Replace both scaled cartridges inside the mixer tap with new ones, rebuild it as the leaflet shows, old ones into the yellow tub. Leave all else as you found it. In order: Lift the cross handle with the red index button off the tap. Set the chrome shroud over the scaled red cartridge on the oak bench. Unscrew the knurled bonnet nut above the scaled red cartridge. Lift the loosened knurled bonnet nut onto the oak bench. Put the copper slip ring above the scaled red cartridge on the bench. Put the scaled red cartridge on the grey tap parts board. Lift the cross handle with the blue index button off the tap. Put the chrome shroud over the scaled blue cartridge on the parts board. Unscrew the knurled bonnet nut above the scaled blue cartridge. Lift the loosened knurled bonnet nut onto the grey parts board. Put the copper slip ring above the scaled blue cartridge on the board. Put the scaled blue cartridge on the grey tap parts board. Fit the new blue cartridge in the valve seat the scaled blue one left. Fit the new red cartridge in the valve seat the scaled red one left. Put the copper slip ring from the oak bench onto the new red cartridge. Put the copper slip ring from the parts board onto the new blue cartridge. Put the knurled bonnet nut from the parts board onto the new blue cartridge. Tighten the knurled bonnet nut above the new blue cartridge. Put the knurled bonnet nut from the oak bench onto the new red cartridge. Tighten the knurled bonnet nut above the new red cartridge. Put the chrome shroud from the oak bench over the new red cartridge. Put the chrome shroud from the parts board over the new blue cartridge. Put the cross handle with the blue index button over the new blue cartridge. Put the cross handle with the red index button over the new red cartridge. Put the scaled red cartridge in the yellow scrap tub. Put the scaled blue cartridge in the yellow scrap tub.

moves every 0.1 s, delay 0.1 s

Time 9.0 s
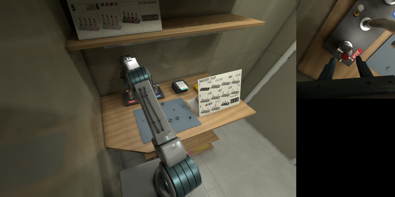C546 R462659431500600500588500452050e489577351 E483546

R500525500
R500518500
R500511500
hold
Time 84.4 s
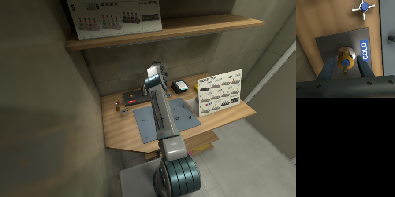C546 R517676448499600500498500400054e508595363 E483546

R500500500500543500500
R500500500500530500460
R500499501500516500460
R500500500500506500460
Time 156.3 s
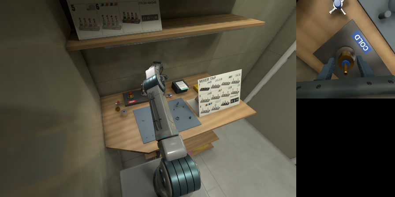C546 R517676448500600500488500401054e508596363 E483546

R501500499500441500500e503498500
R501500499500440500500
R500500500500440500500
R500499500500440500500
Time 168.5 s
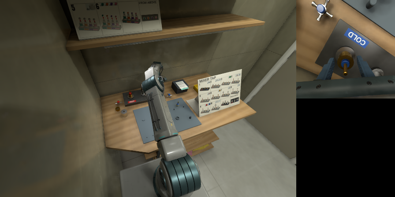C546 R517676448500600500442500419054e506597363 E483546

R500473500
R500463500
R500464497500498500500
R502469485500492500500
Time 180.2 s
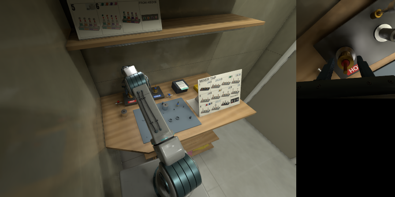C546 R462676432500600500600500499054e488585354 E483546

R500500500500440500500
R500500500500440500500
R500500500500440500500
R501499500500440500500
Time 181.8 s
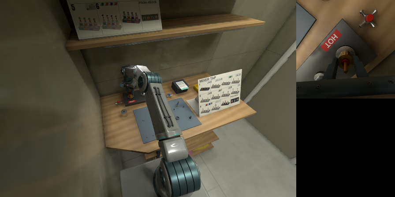C546 R462675432500600499409500540037e502587359 E483546

R500500500500502500490
R500500500500512500490
R500500500500525500500
R500500499500540500500
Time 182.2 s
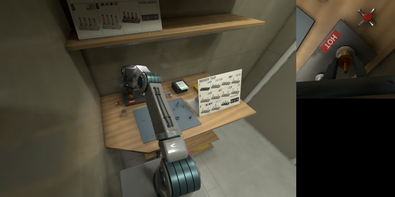C546 R462676432500600499416500554037e501587359 E483546

R500500499500552500500
R500500499500558500500
R500500500500559500500
R500501500500559500500
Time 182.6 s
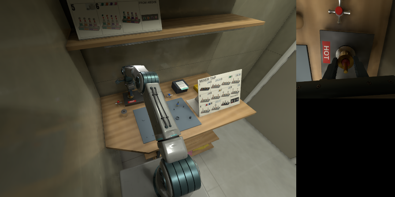C546 R462676432500600500476500597037e498586358 E483546

R500501500500560499500
R500501500500560499500
R500501500500560500500
R500501500500560500500
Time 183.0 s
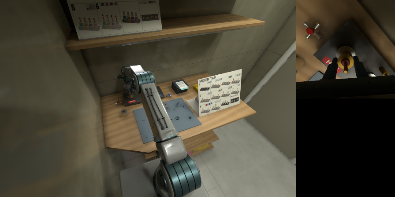C546 R462676432500600500555500584037e493585356 E483546

R500501501500560500500
R500501501500560500500
R500501501500560500500
R500501501500560500500
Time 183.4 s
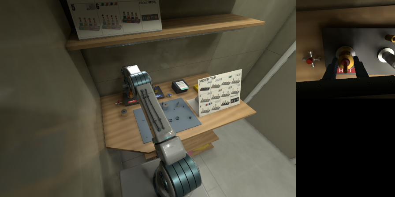C546 R462676432500600500599500516037e489585354 E483546

R500501501500560500500
R500501501500560500500
R500501501500560500500
R501501501500560500500
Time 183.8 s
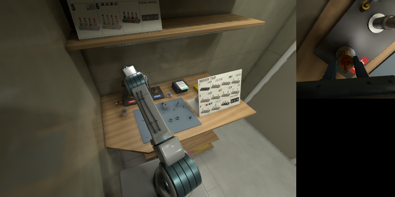C546 R462676432500600500579500438037e485586353 E483546

R501500501500560500500
R501500501500560500500
R501500501499559500500
R501500501499558500500
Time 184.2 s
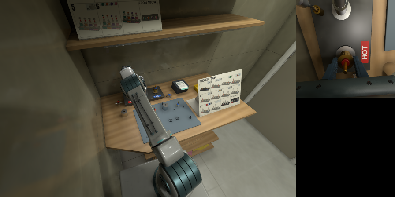C546 R462676432500600500508500400037e481587351 E483546

R501500501499555499500
R501500501500544499500
R501500500500530500517
R501500500500515500500
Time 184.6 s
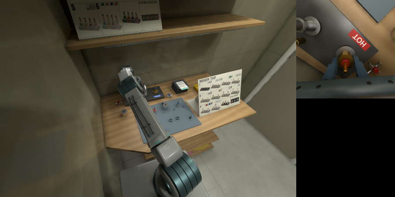C546 R462676432500600500449500414039e479589350 E483546

hold
hold
R500500500500500500500
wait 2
R500500500500488500500
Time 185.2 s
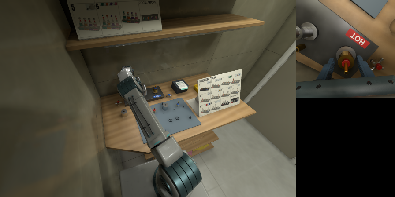C546 R462676432500600500445500417054e479589350 E483546

R500500500500475500500e500500500
R501500500500459500500
R500500499500449500500
R501500499500442500500
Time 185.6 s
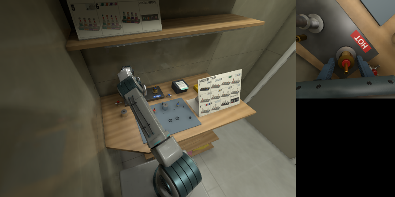C546 R462676432500600500482500402054e480588351 E483546

R500499500500441500500
R500500500500440500500
R500500500500440501500
R500500499500440501500
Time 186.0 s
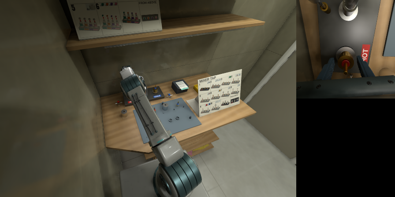C546 R462676432500600500559500420054e484587352 E483546

R501499500500441500500
R500500500500440500500
R500500500500440500500
R500500500500440500500
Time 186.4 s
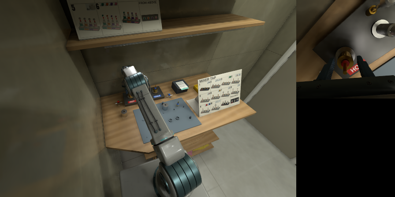C546 R462676432500600500599500489054e488586354 E483546

R500500500500441500500
R500500500500441500500
R501500500500440500500
R501500500500440500500
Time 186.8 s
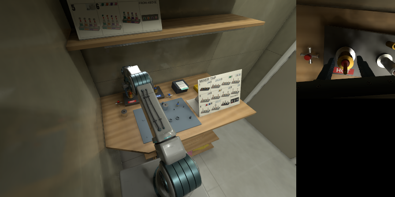C546 R462676432500600500576500565054e492585355 E483546

R500500500500440500500
R500500500500440500500
R500500500500440500500
R500500500500441500500
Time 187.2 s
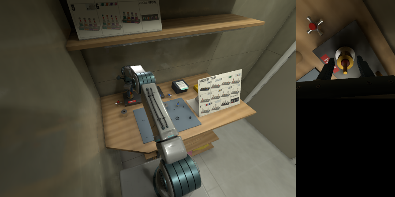C546 R462676432500600500503500600054e496586357 E483546

R500500500500441501500
R500499500500442501500
R500499500500445500500
R500499501501457500500
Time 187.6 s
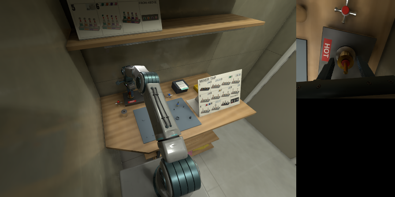C546 R462676432500600499429500571054e500587359 E483546

R500500500500470500460
R501500500500485500460
R500500500500494500461
hold
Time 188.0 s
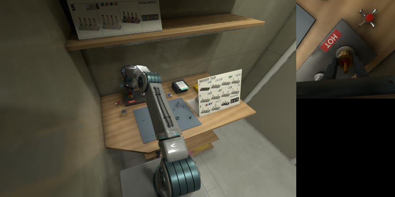C546 R462676432500600500409500541037e502587359 E483546

R500500500500502500500
R500500500500512500500
R500500500500525500500
R500501499500540500500
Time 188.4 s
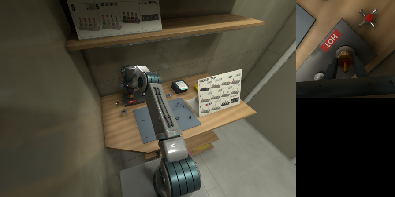C546 R462676432500600500413500549037e501587359 E483546

R500501499500552500500
R500501499500558500500
R500501500500559500500
R500501500500559500500
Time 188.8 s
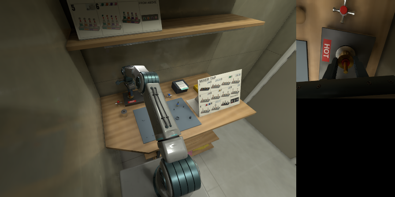C546 R462676432500600500466500594037e497586358 E483546

R500501500500560500500
R500501500500560500500
R500501500500560500500
R500501501499560500500
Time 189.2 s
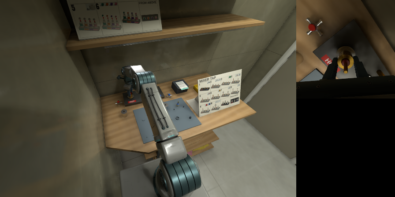C546 R462676432500600500546500589037e493585356 E483546

R500501501499560500500
R500501501500560500500
R500501501500560500500
R500501501500560500500
